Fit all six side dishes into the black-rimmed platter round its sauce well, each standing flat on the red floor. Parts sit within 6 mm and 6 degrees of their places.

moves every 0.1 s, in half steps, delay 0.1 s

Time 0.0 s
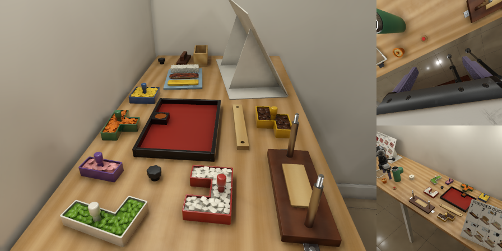C531 R558545273500600500535500594110e633502226

hold
B503499500
B512495500
B524491500
B535486500
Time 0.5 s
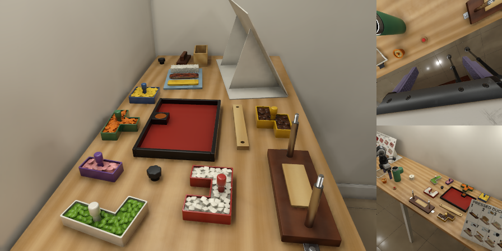C531 R556545275500600500535500594110e632502228

B545483500
B553480499
B558478499
B561476500
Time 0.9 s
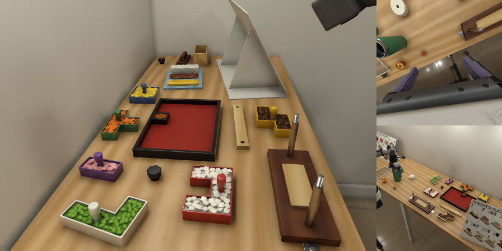C531 R540545289500600500536500593110e618502241

B561476500
B559477500
B555479499
B548481500
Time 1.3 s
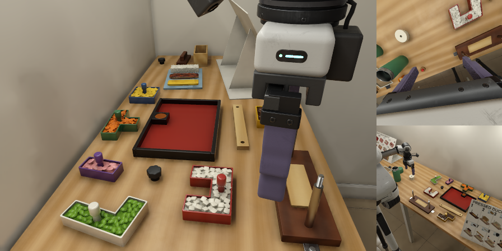C531 R519545308500600500536500593110e597502259

B539485500
B529489500
B517494500
hold
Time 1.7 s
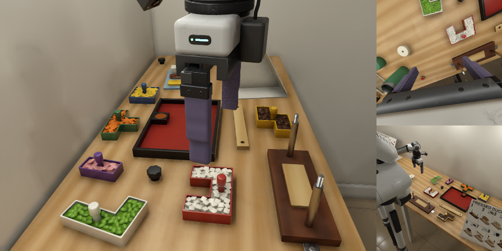C531 R507545320501600500536500593110e583502272

hold
R493504501500498500460 B500500500
R478514506500496500460
R457530515500492500460
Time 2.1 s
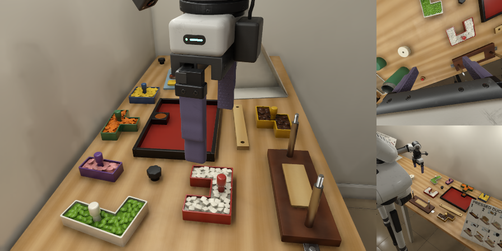C531 R505546320500600500535500594110e581502273

R442542517500488500500
R425552522500484500460e430516522
R412562526501482503460e421520529
R404568528501482503467e418526534
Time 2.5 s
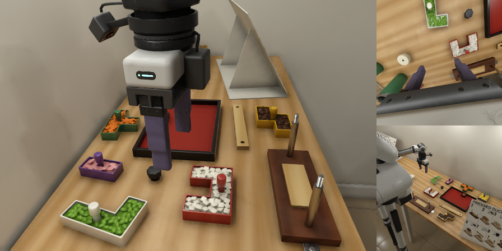C531 R492555324501600500525500597066e570505276

R404568528499482502500e418532539
R404566528499480502500e420534544
R405566529501480503500e421534550
R416562526501484503500
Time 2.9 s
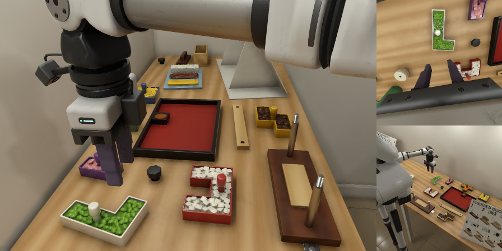C531 R471570330501600500512500599040e552511285

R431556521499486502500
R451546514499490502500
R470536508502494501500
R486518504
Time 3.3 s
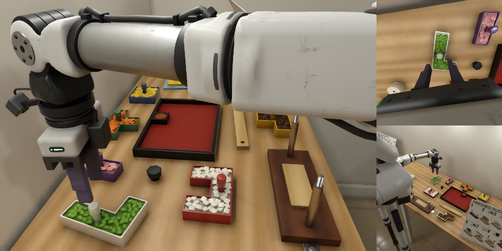C531 R458581334500600500503500600040e540518294

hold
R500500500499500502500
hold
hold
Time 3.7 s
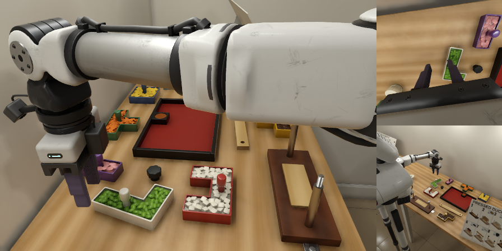C531 R457583334500600500502500600040e539520295

R500498500
R500494500
R500488500
R500488500
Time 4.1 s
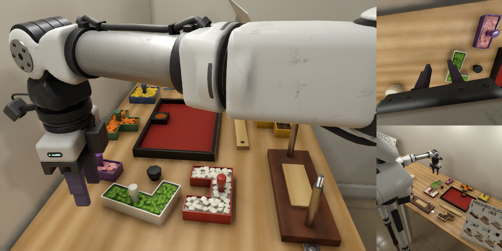C531 R457582334500600500502500600040e539520295

R503492502500502500500
R515496511500506500500
R528500520500512500500e509488492
R543504529500518500500e515492486
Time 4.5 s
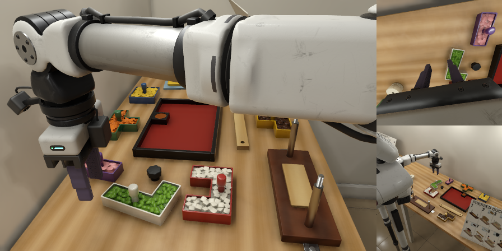C531 R459580336500600500505500600040e540519294

R550510533500520500500e520498481
R541514528500516500500
R527514518500512500500
R513510510
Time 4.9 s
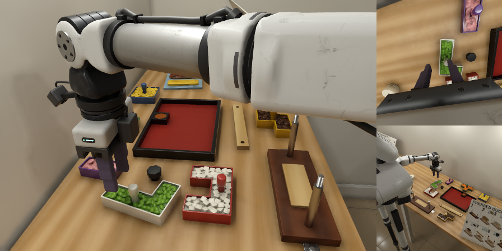C531 R468582341499600500517500598040e543518291

hold
hold
hold
R508504507
R518512513
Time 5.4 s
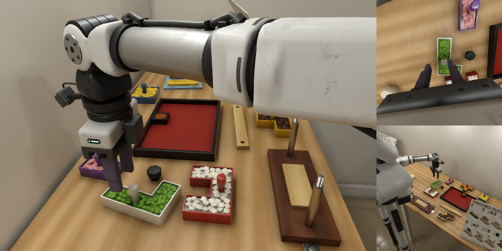C531 R469583342499600500519500598040e543518290

R518534513
R511554509
R504554505499500497500
R501540503
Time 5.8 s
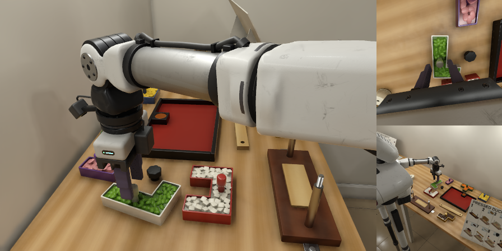C531 R473592345500600500519500598040e544522290

R500520500500500500500e500506500
Re500496500
hold
R500500500
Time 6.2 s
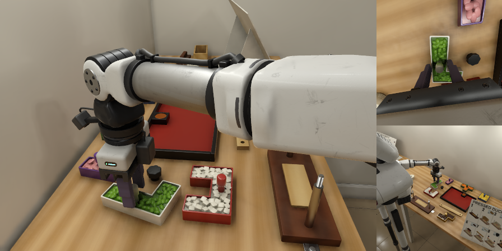C531 R472595345500600500519500598040e543524290

R500502500500500500460
hold
hold
hold
hold
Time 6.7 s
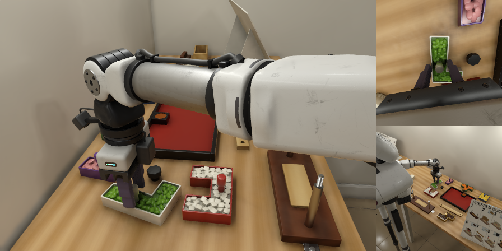C531 R472595345500600500519500598040e543524290

hold
hold
hold
R500496500
R500482500
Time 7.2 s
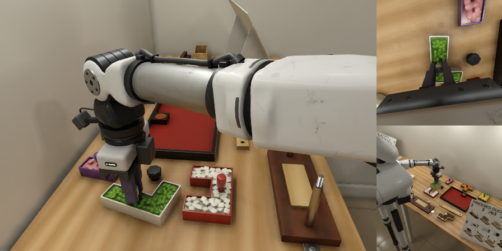C531 R472595345500600500519500598017e543524290

R500462500
R499434502500502500500
R501412507500506500500e500454504
R502418524500516500500e493452512
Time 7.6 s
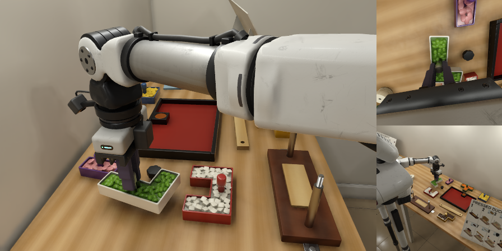C531 R472585345500600500520500598017e544521290

R503438548500530500500
R504468578500550500500
R503488600500564500500
R505498613498574499500e449502558
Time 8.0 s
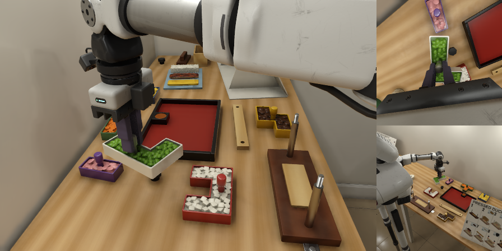C531 R473574358500600500547500588017e540514294

R505500620500578500500e445500568
R506500623500580500500e447504573
R505500620502578501500e449508577
R505502609502570501500e456510574
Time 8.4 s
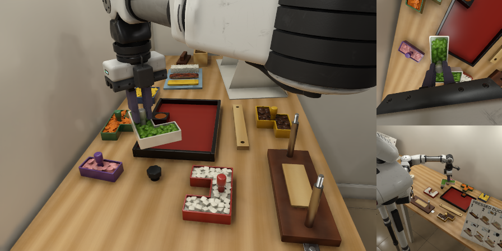C531 R474575383500600500587500549017e529515308

R505508593500560500500e464512567
R505528565500542500500e477514549
R502546540500526500500
R501544519502512501500
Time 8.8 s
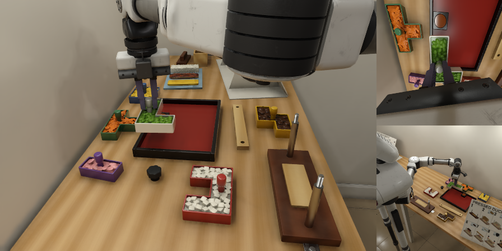C531 R475579400501600500599500512017e521518322

R501534507
R501520498
R501510498
hold
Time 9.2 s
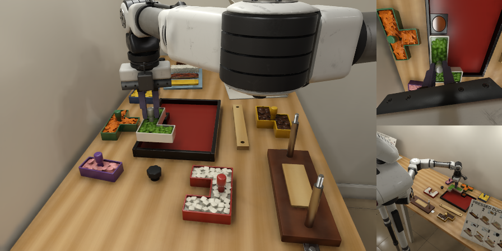C531 R475585402500600501600500509017e520522324

R500500500
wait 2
R500502500
R502504501
R502506501
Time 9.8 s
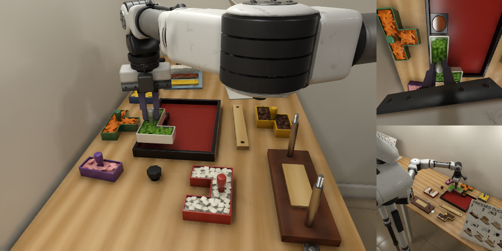C531 R475586402500600501600500509017e520523324

R502508501
R500508500
R500508500
R500508500
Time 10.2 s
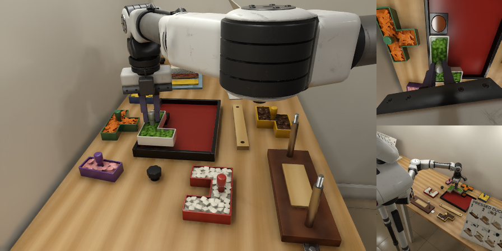C531 R475588402500600501600500509017e520524324

R500510500
R500510500
R500510500
R498508499500502500500
